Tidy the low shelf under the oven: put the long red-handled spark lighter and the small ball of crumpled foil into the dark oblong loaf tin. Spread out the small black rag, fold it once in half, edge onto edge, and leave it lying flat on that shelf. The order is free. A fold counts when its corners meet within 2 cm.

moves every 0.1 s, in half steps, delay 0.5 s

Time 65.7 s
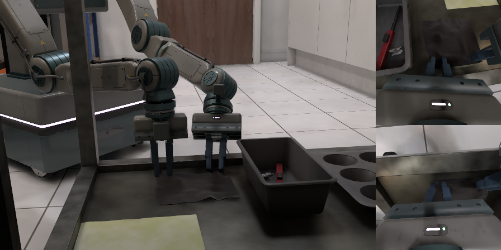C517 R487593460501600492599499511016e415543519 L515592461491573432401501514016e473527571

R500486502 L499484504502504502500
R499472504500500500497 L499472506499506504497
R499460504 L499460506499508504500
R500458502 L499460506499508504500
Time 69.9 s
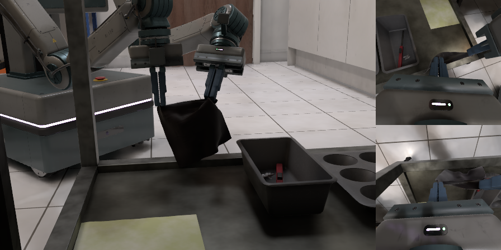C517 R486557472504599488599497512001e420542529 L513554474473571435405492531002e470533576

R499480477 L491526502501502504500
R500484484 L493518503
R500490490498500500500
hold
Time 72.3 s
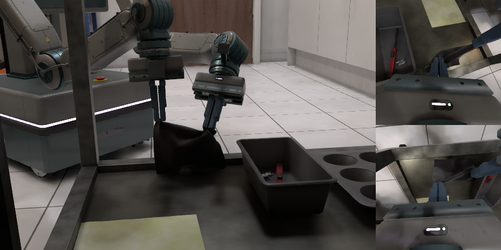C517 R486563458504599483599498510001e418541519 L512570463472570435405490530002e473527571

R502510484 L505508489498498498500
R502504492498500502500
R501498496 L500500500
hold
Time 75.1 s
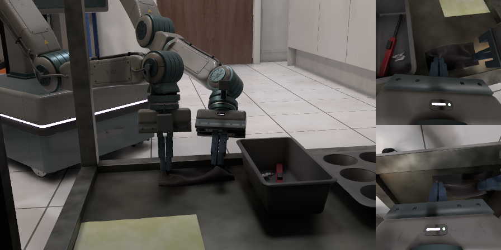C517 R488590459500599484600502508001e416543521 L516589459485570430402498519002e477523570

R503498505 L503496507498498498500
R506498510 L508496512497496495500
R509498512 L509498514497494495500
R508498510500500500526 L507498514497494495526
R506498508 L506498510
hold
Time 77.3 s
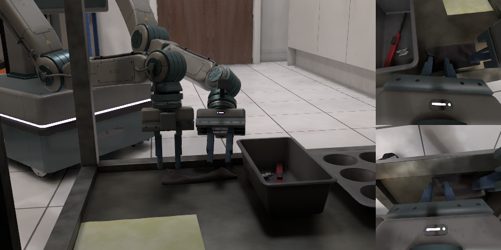C517 R490588462500599484600502508027e417543524 L517587462490569428401501515028e472530574

hold
hold
R500496500 L498496500
hold
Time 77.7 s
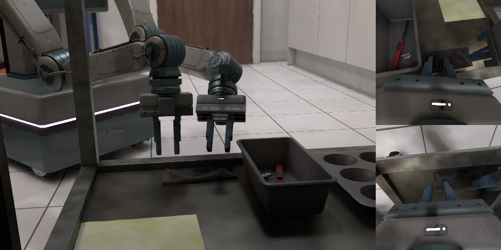C517 R490581462500599484600501508027e418542523 L517579462487569429401499517028e471531574

hold
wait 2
L498496500
hold
hold
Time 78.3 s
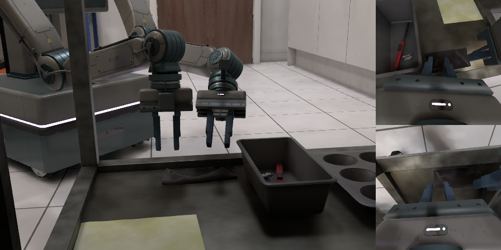C517 R489579462500599484600502508027e418542523 L517578462487569429402499517028e471531574

hold
L497492512500502502500
L496488526500504502500
L495484542499506504500
L493480550501508506500
L491480547501508506500
L493482541501508506500
L494488527
hold
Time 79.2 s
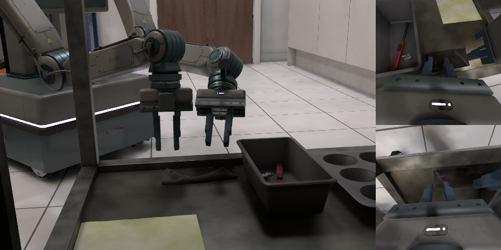C517 R490579462500599484600502508027e418542523 L516577465485569429402498519028e469534576

hold
L500496502
hold
hold
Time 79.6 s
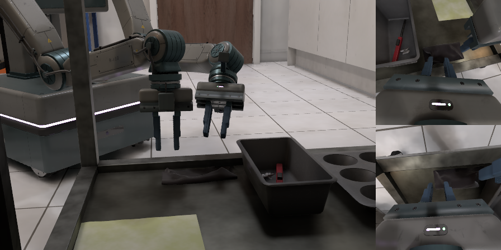C517 R489579462500599484600502508027e418542523 L515575471481569430403495522028e468537580

R516496500502502490497 L508494512
R535496500505504479500 L517492526500502498500
R556494496506506466500 L528488541501502496500
R569494495507508461500 L534484551501502494500
R577494495506508454500 L537482555501502494500
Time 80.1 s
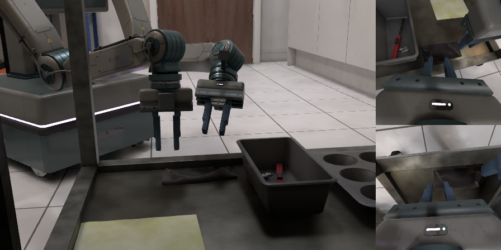C517 R489579462500599484600502508027e418542523 L515574473479568430403494524028e468538580

R580496498507510452497 L537482555501502494500
R580500498505510452500 L534486551501502494500
R580506500504510454497 L529488544501502496500
R576512499503508458500 L526488539501502496500
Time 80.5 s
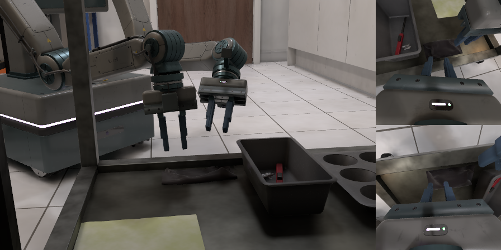C517 R497579461514598487599487505024e418541522 L518573478480569431403496524028e469540584

R570518499505506462497 L523488534
R556522498502504472500 L519490527500502498500
R540522497502502484497 L514492520500502498500
R521516499500502492500 L508494512
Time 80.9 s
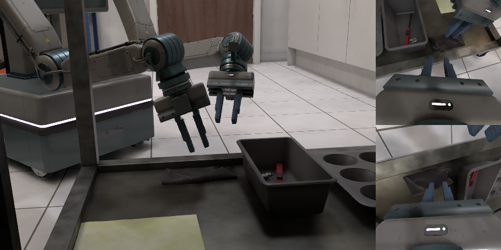C517 R509579461535593489594465500018e418541521 L523571486481570431403498525028e471542588

R510506500498500498497
R502500500
R500498500500500500497
hold
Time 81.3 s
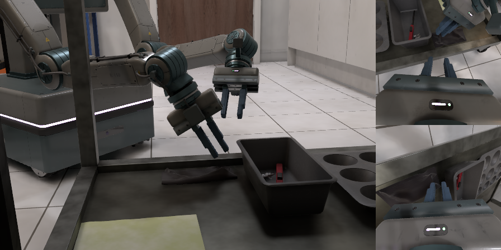C517 R520583460553584489584447496012e418541520 L527569492481571432404500526028e474544592

R500498500500500500497
hold
R502502498
R509514498
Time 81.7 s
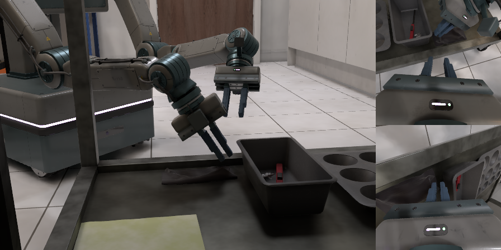C517 R522584460554584489584446496002e419540520 L528569492481571432404500527028e474544592

R513526495
R516532493
R513528495
R511522496
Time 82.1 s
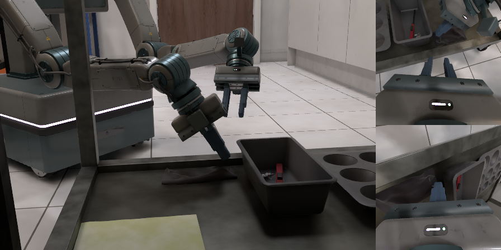C517 R522585460554584489584446496000e419540520 L528569492481571432404500526028e474544592

R508512500
R505506507
R501500515
R499498520
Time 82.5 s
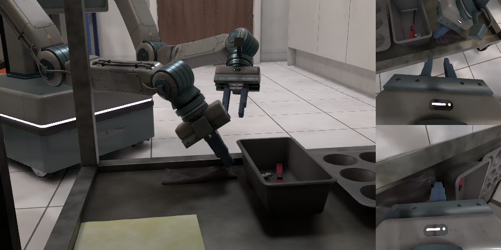C517 R524590459553584489584446496000e421538518 L528569492481571432404500527028e474544592

R499496520
R499496522
R499498522
R499498522
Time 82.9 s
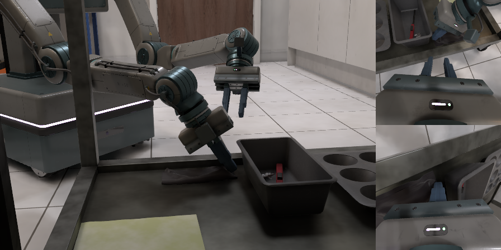C517 R525592460554584489584446496000e422537518 L528569492481571432404500527028e474544592

R498494518
R495488511
R487476505
R477462503
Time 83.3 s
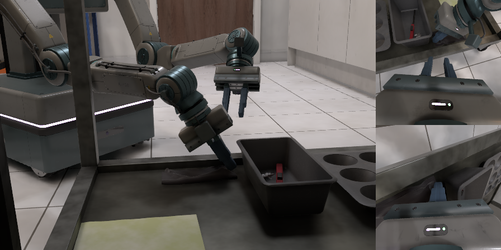C517 R525591463554584489584446496000e421538520 L528569492481571432404500527028e474544592

R469450501
R467444501
R473454500
R483472502
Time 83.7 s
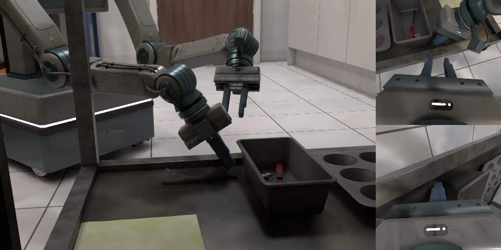C517 R525591466554584489584446496000e421540523 L528569492481571432404500527028e474544592

hold
hold
hold
hold
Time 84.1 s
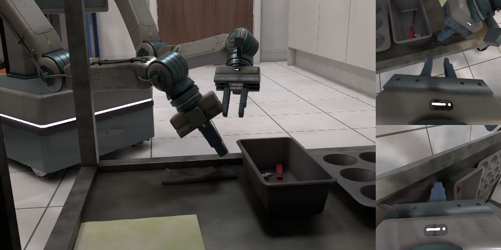C517 R520583466554584489584446496000e418543525 L528569492481571432404500527028e474544592

R505508489
R512522476
R518532467
R519534469
R519534478
R520530486
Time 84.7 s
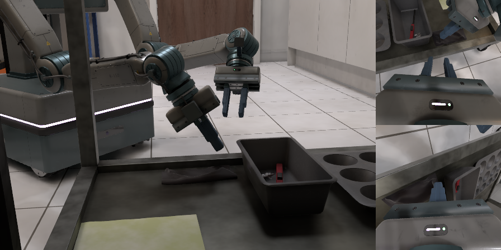C517 R518581466554584489584446496000e416544525 L528569492481571432404500527028e474544592

R518526494
R513518497
R507510504
R502502509
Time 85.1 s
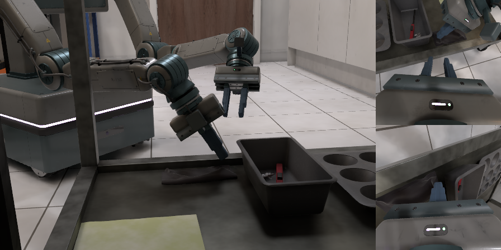C517 R521586462554584489584446496000e418541521 L528569492481571432404500526028e474544592

R500498516
R498496520
R497498522
R497498522
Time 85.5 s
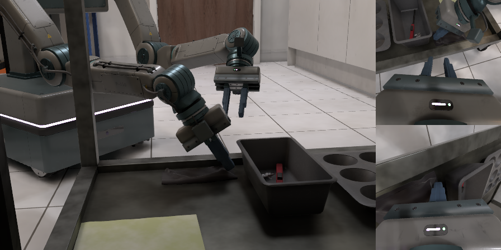C517 R524591460554584489584446496000e421538518 L528569492481571432404500526028e474544592

R497498522
R499496520
R499496514
hold
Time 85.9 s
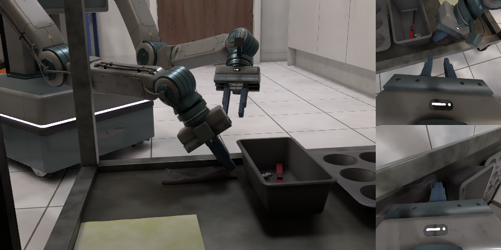C517 R524591462554584489584446496000e420539520 L528569492481571432404500527028e474544592

hold
hold
hold
R498490500
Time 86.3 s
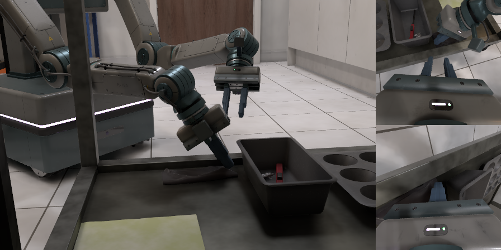C517 R524592465554584489584446496000e420541523 L528569492481571432404500527028e474544592

R494482499499500504500
R488468497499500506500
R482458498498498510500
R475446494498498510500
R465440492499498512530
R452434485498498516500
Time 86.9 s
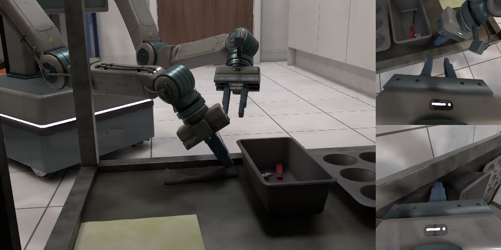C517 R524591466554584489584446496000e420541524 L528569492481571432404500527028e474544592

R441432480498498518540
R434432475496498520540
R430436474496498520540
R435442477496498518540
